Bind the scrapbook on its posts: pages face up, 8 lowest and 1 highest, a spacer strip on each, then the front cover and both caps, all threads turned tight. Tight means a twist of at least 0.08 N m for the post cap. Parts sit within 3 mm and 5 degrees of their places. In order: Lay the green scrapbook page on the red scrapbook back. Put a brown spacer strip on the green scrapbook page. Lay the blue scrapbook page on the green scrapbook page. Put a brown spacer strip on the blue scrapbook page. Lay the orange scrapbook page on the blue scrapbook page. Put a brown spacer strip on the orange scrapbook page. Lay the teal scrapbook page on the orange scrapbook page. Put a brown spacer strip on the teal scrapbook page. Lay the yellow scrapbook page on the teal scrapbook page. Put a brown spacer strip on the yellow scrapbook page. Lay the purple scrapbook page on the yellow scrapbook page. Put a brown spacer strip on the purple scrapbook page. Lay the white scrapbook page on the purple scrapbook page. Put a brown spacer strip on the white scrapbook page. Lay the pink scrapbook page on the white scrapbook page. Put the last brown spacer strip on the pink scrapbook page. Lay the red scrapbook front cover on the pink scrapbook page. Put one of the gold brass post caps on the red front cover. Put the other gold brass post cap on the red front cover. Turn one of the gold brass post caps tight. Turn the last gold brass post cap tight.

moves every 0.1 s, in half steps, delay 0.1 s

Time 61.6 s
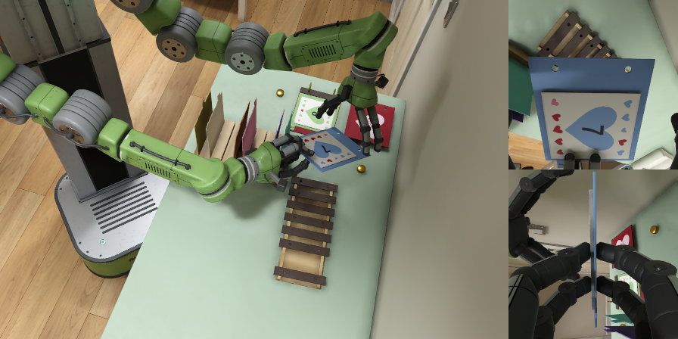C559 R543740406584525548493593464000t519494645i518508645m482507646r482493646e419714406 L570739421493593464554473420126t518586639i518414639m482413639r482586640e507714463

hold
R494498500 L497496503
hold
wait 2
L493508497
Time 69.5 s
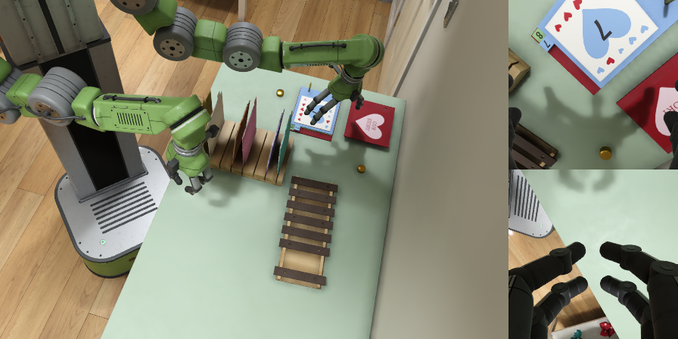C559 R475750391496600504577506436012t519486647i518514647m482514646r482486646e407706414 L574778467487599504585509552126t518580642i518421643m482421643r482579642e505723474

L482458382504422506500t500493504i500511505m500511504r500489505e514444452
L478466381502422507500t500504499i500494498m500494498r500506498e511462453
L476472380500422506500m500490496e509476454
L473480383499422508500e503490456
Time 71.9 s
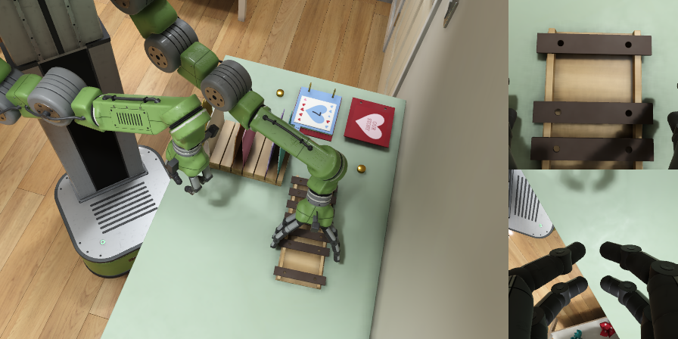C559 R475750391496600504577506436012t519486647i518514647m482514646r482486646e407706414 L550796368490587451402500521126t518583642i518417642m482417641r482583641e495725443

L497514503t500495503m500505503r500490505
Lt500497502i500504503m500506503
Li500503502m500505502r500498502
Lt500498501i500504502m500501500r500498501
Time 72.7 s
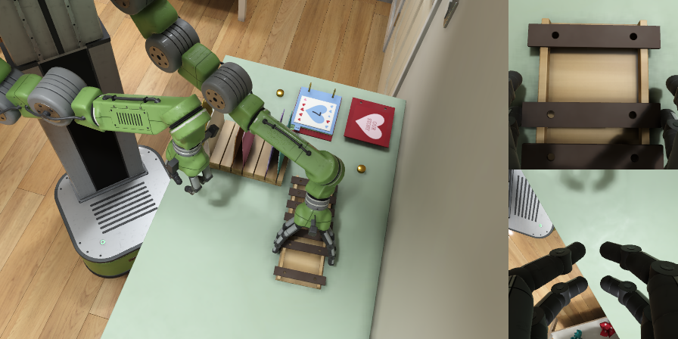C559 R475750391496600504577506436012t519486647i518514647m482514646r482486646e407706414 L550801368490587452402500521126t518574646i518427647m482423645r482575646e495727443

R475496486 L497488501t500492503i500514504m500516505r500485505
R459496474500502500500 L497478501501502498500
R457496471e478510490 L502460507503512493500t500504499i500490497m500502501r500498501
R464496476e485512490 L505446515505526487500i500487496m500502501
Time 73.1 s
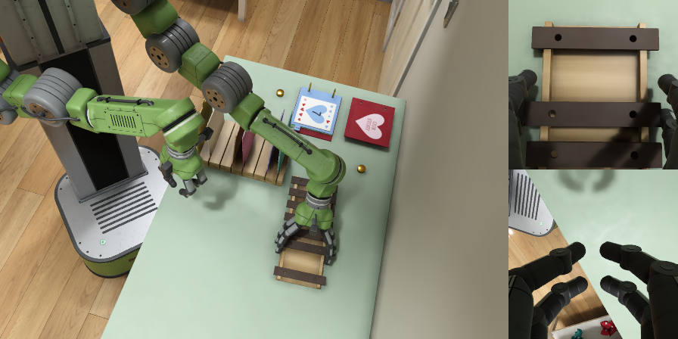C559 R471749388496600504576505436012t519486647i518514647m482514646r482486646e404706414 L550798368490587452402501521111t518567649i518440651m482426646r482574646e495726443

R479498488 L514448525510546478500t500505498m500503501
R493498497 L522456534517562472500r500496501
L519468539519572473500m500505501r500495501
L515474540517576477500m500505502r500495502
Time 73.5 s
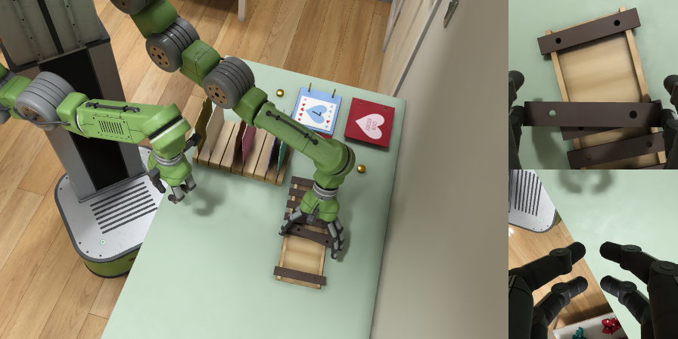C559 R466749384496600504576506436012t519486647i518514647m482514646r482486646e401708413 L553788373490592462415512552126t518573647i518428647m482425646r482575646e497721442

L509480538516576480500m500506502r500494502
L507482539517578483500
L503486537516578485500m500507502
L501490537516578487500m500507503r500493503
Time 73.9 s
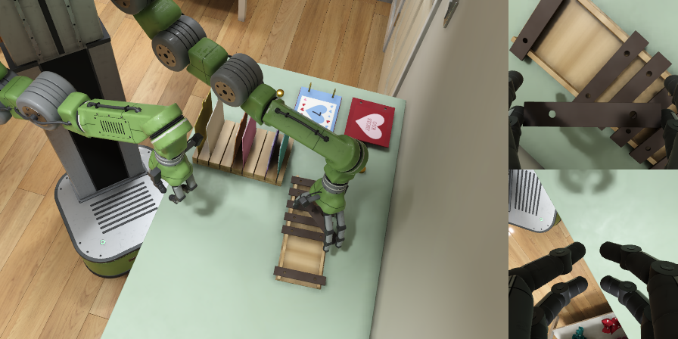C559 R467749384496600504576506436012t519486647i518514647m482514646r482486646e401708413 L557785382488597480461514591126t518573646i518427647m482425646r482575646e501715439

L501494537517578489500m500507503
L502494535518580492500m500508503r500492503
L498498533517580496500
L496498533518578498500m500509503r500491503
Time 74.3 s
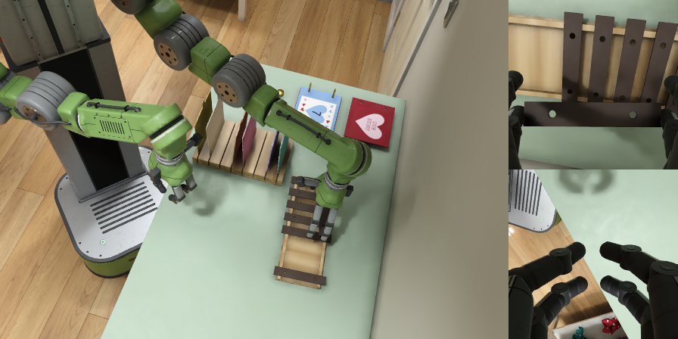C559 R467749384496600504576506436012t519486647i518514647m482514646r482486646e401708413 L558783390490599499520503598126t518573646i518427647m482425646r482575646e502713437

Re503498497 L497496531518578498500e494514487
L498498529520578499500m500509503r500491503
L496500528523578502500m500510503r500490503
L497498526523578502500
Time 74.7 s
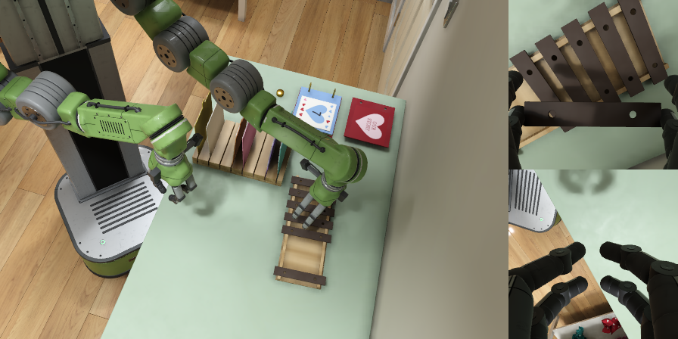C559 R467749384495600504576506436012t519486647i518514647m482514646r482486646e401708413 L558784397496598518572491569126t518573646i518427647m482425646r482575646e501716435

L497498526524578505500m500510504r500490504
L497500525525576507500m500511504r500489504
L500498523525576507500
L498496523522578508500m500512504
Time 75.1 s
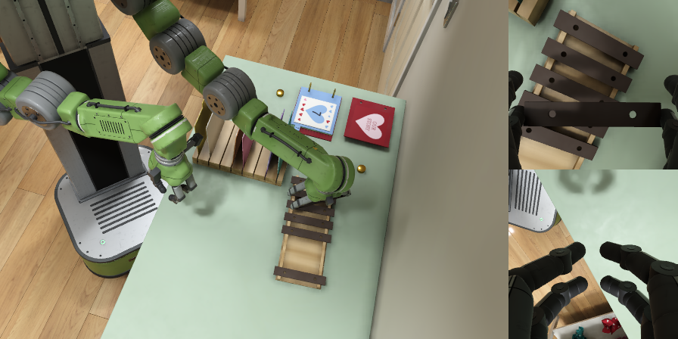C559 R467749384496600504576506436012t519486647i518514647m482514646r482486646e401707413 L559784403507594534598487515126t518573646i518427647m482425646r482575646e496722433

L499494521521578508500r500488504
L501494520518576509500
L501494515517566506500m500513504
L502494511514552503500r500487504
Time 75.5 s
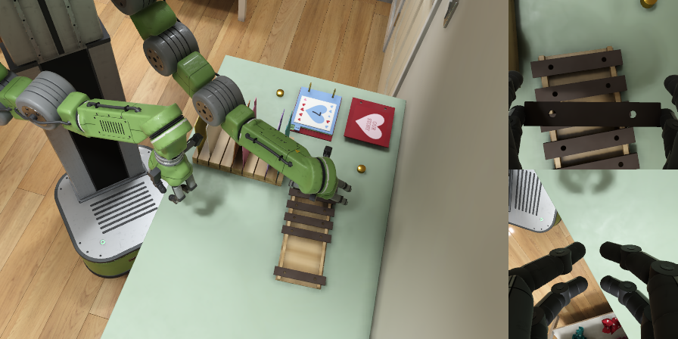C559 R467749384496600504576506436012t519486647i518514647m482514646r482486646e401707413 L560783407524589539590495456126t518573646i518427647m482425646r482574646e489732436

L500496506510530502500
L499498502504512500500m500514504
Lr500486504
L497498501
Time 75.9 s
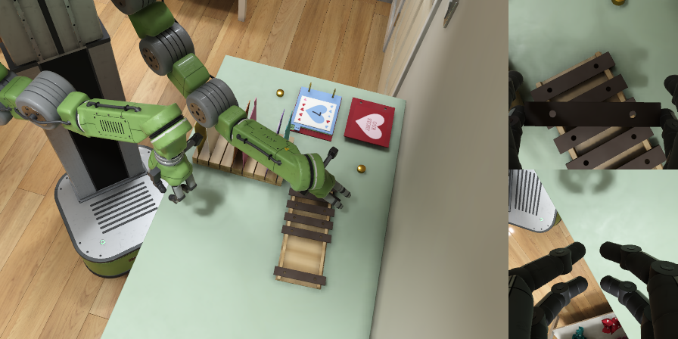C559 R467749384496600504576506436012t519486647i518514647m482514646r482486646e401707413 L561782409532587538576501435126t518573646i518427647m482426646r482574646e486737439

hold
Lm500515505r500485505
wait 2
Lm500516505 B500501504
Lr500484505 B498503515
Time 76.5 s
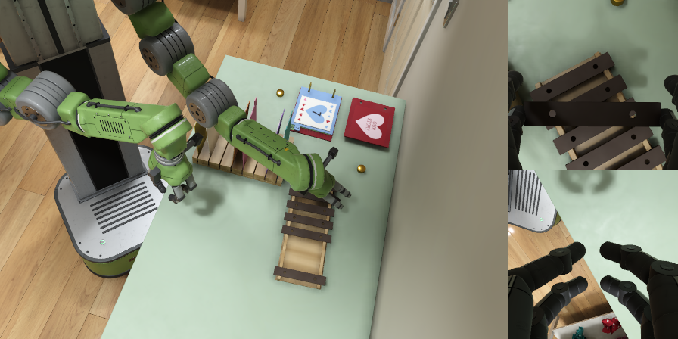C559 R467749385496600504576506436012t519486647i518514647m482514646r482486646e401707413 L561782409532587538576501435126t518573646i518427647m482426646r482574646e486737439

B496507530
Lm500517505 B494511545
B492514557
Lr500483505 B491515565
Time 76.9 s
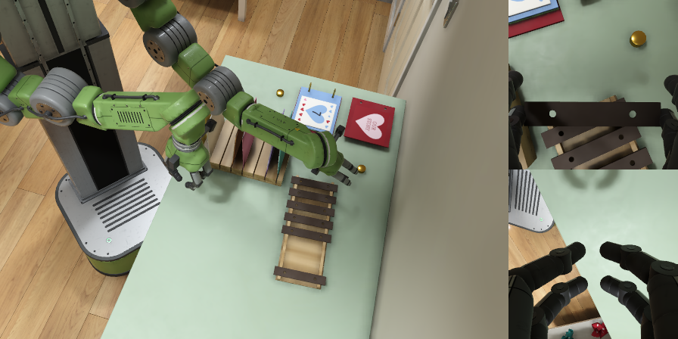C559 R477749396496600503583506444012t519486647i518514647m482514646r482486646e408707417 L569782430528586542582501443126t518573646i518427647m482426646r482574646e490737450

B491516569
Lm500518505 B491516568
L494496498500500500500r500482505 B491515564
B493512555
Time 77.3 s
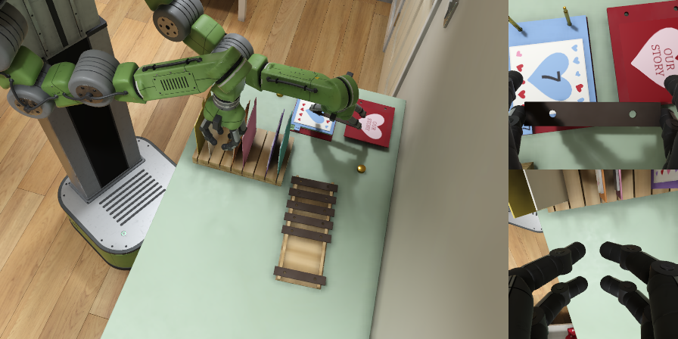C559 R496749424495600502592506462012t519486647i518514647m482514646r482486646e423707429 L578783476519587546592501461126t518573646i518427647m482426646r482574646e497737478

Lm500518505 B495510543
Lm500519505 B496506528
Lr500481505 B498503513
hold
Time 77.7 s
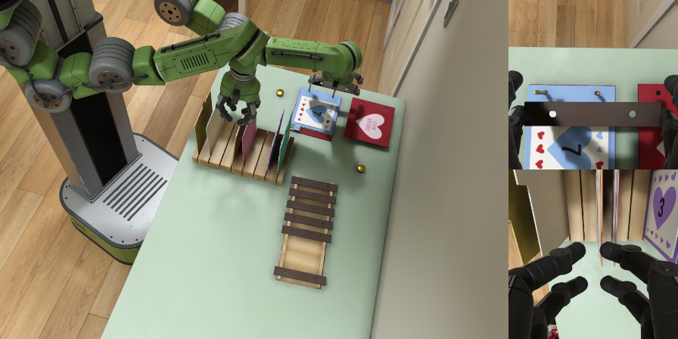C559 R503749440494600501596506473012t519486647i518514647m482514646r482486646e431707438 L579783502513587548596501472126t518573646i518427647m482426646r482574646e498737497

Lm500519505
hold
Lm500520505r500481505
hold
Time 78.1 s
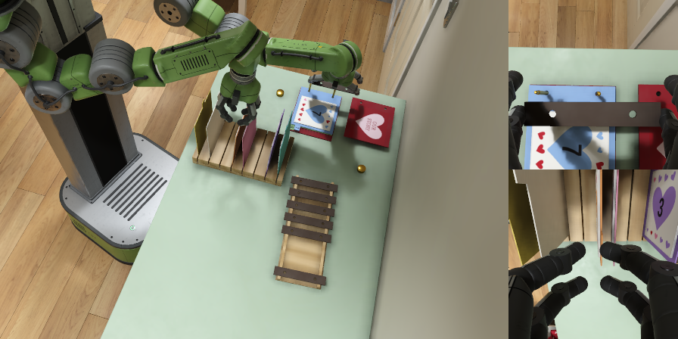C559 R503749439495600502596506473012t519486647i518514647m482514646r482486646e432707438 L579782501513587548596501472126t518573646i518427647m482426646r482574646e498737497

Lr500480505
Lm500520505
Lm500521505
Lr500480505
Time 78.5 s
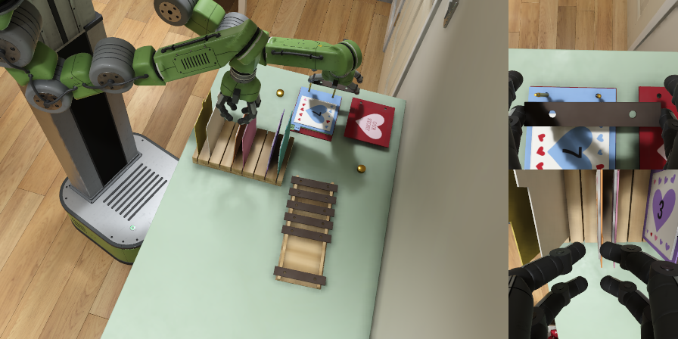C559 R503749440494600501596506473012t519486647i518514647m482514646r482486646e432707439 L579782502513587548596501472126t518573646i518427647m482426646r482574646e498737498

hold
L493500502e498490499
L477510504m500521506r500479506e483506504
L461520507
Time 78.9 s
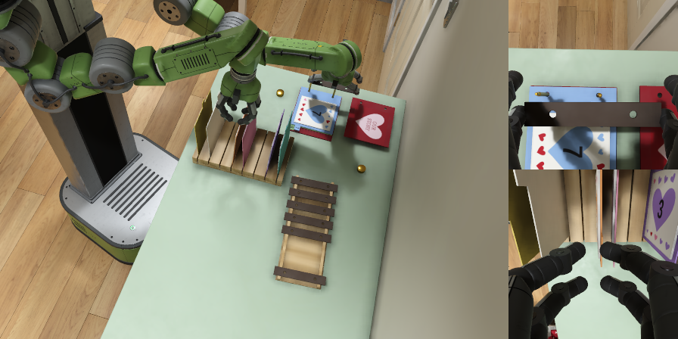C559 R503749440495600502596506473012t519486647i518514647m482514646r482486646e432707439 L578783502513587548596501472126t518573646i518427647m482426646r482574646e498736498

L459522506m500522506r500478506
L469512503
L483506500
L494502500500500500500r500478506
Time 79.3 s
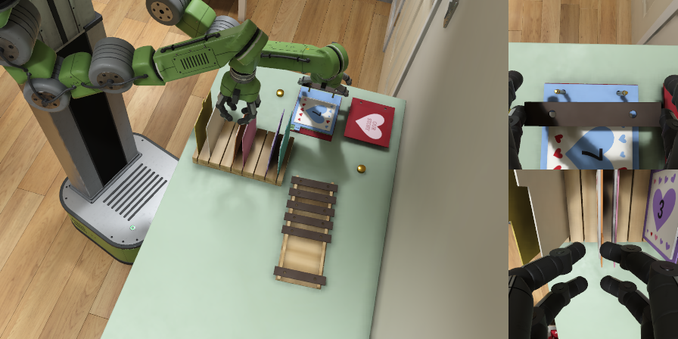C559 R503749440495600501596506473012t519486647i518514647m482514646r482486646e432707439 L571787503514587548596500472126t518573646i518427647m482426646r482574646e491742499

Lm500523506r500477506
hold
hold
L498496510500502500500
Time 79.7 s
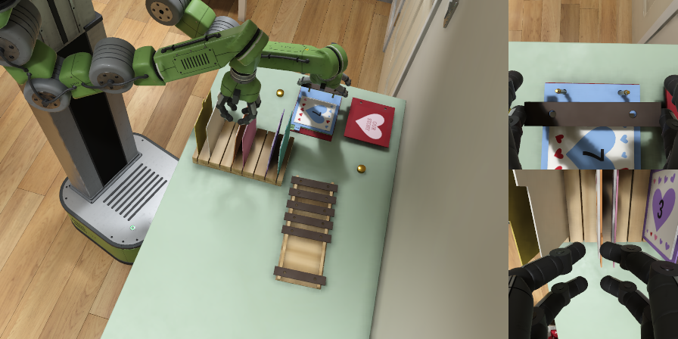C559 R503749440494600501596506473012t519486647i518514647m482514646r482486646e432707439 L571787503514587548596501472126t518573646i518427647m482426646r482574646e490742500

L503498520m500524506
L505502526498502499500r500476506
L504506525
L501512515
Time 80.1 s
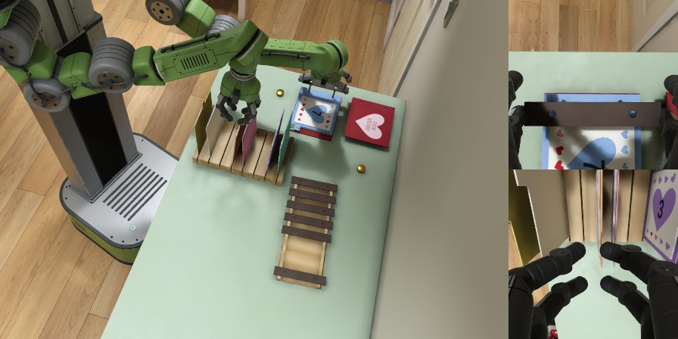C559 R503749440494600501596506473012t519486647i518514647m482514646r482486646e432707439 L572788507514587547596500471126t518573646i518427647m482426646r482574646e490743501

L498516506
L498520499m500525506
L498524499
L496532499r500475506
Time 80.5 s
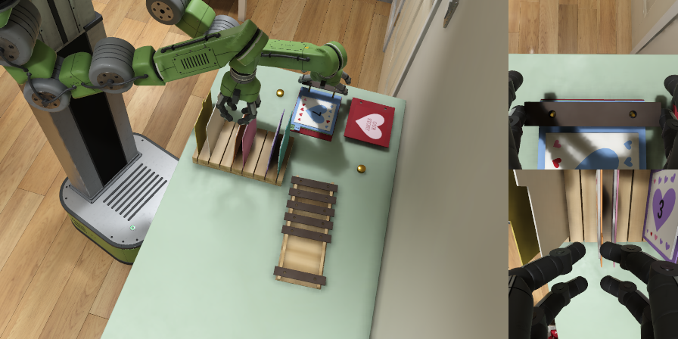C559 R503749440495600501596506473012t519486647i518514647m482514646r482486646e432707439 L573792509514587547596500471126t518573646i518427647m482426646r482574646e490744502

L497538501t500503499i500497499m500522506r500478506
L498530499t500508496i500492496m500515504r500485504
L498516499t500513493i500486492m500507501r500494501
Lt500512493i500487492m500503499r500498499
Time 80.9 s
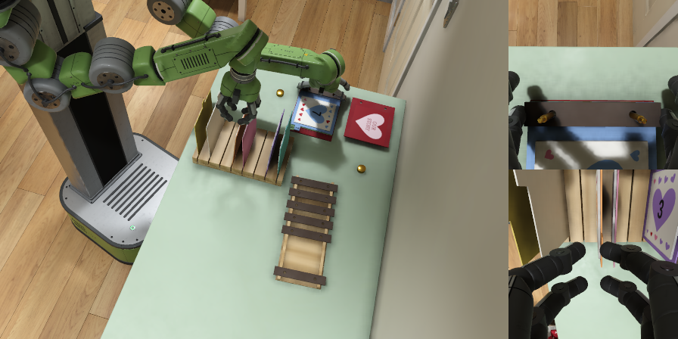C559 R503749440494600501596506473012t519486647i518514647m482514646r482486646e432707439 L573799509514587547596500471126t518578644i518423645m482426646r482574646e490745502

L496500500m500500498r500500498
Lm500497497r500502497
Lt500501499i500499499m500495497r500505497
Lm500493497r500507497
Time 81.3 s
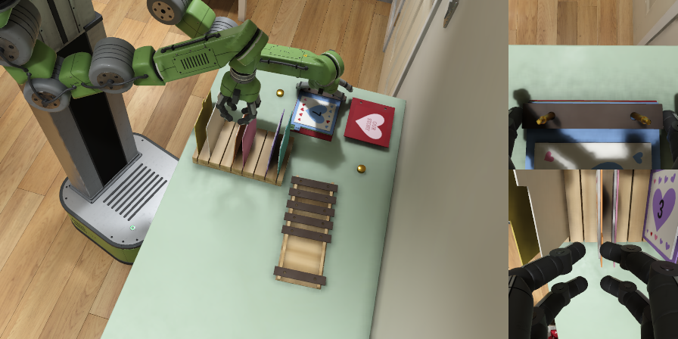C559 R503749440495600501596506473012t519486647i518514647m482514646r482486646e432707439 L572800509514587547596500470126t518588638i518412638m482424643r482576643e489746503

Lm500491496r500509496
Lm500492497r500508497
R502500507 L498494499m500494497r500506497
R512506526 L498484499
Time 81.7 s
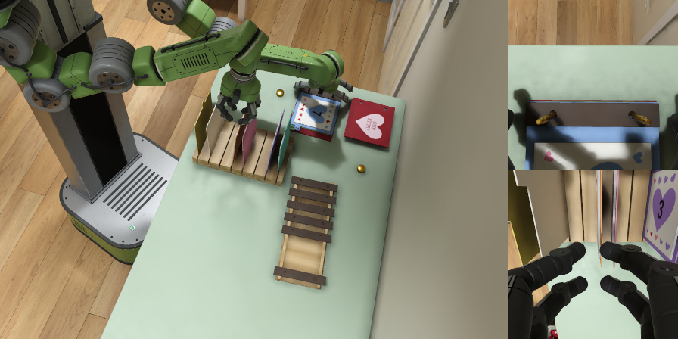C559 R503749440494600501596506473012t519486647i518514647m482514646r482486646e432707439 L572800509514587547596500470126t518588638i518412638m482414639r482586639e490746503

R518508539 L499466497496502500500t500497502i500501501m500499500r500499500
R516508538 L500442494483504506500t500494503i500507503m500506503r500494503
R512506526 L504422489465506513500t500499501i500501501m500499500r500501500
R504502512 L508412484445510520500t500497502i500505503m500504502r500497502
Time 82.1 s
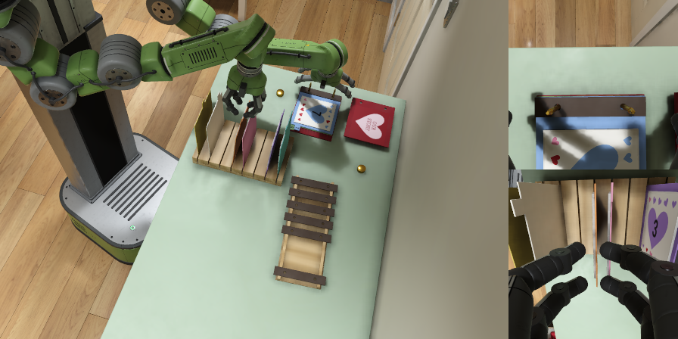C559 R507751447494600501596506473012t519486647i518514647m482514646r482486646e435707441 L573791507513591538595500468126t518584640i518416640m482415639r482584639e490744503

L512408479431514524500t500502500i500498500m500499500r500502500
L515406476423516523500t500501499i500499499
L515406476422516520500
L515410478423516518500i500499499
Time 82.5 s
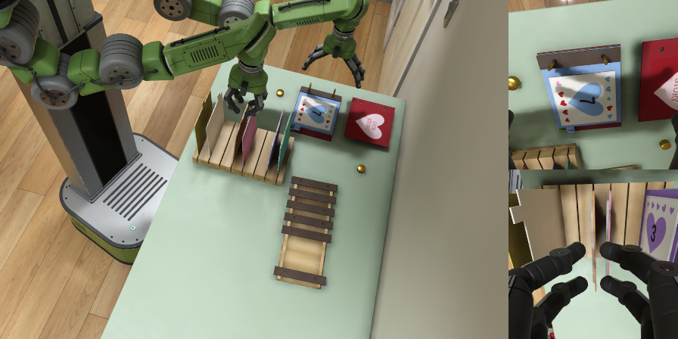C559 R508751448494600501596506473012t519486647i518514647m482514646r482486646e436707442 L576772501499599488591496459126t518586640i518415640m482414639r482586639e500731512

L511420481430512517500
L505444487451508512500
L501468492473504505500
hold
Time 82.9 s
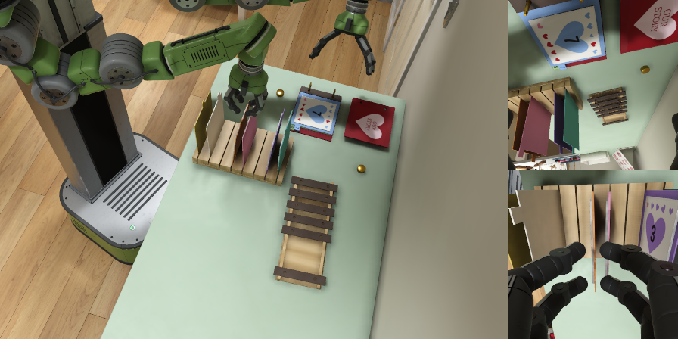C559 R508751448495600501596506473012t519486647i518514647m482514646r482486646e436707442 L578758496487585449588486455126t518586639i518414639m482414639r482587639e509715523

L496494499
hold
hold
hold
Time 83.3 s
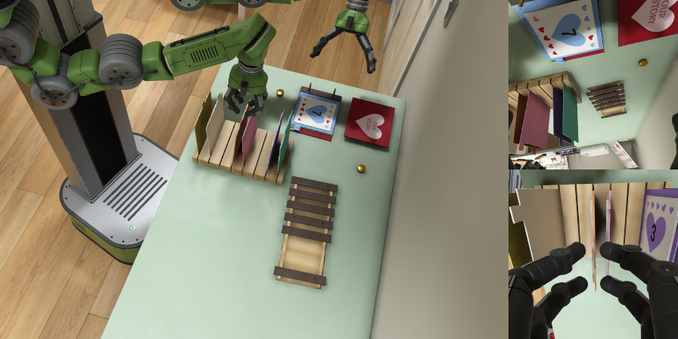C559 R508751448495600502596506473012t519486647i518514647m482514646r482486646e436707442 L578757496487584447588485455126t518586639i518414639m482414639r482586639e510714524

hold
R497498501
L494498500
hold
hold
